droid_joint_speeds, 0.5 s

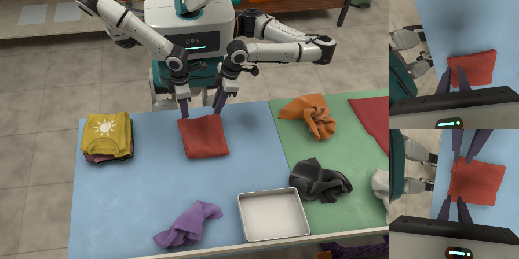R joints 150 13 -131 120 -39 52 153, 336 -54 77, 4 6 -100, 100 7 4, 20. L joints 101 40 -81 128 -78 84 2, 332 67 76, 7 -24 -97, 100 5 6, 20. Torso joints 210. Base. Camera 1194 -113 1115, -60 7 -80, 12 99 -1

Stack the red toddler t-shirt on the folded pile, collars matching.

[-0.24, -0.03, -0.02, -0.49, 0.07, 0.29, -0.24, 0.73, -0.03, -0.08, -0.04, -0.54, 0.15, 0.11, -0.50, 0.72, -0.002, 0.000, 0.000, 0.000]
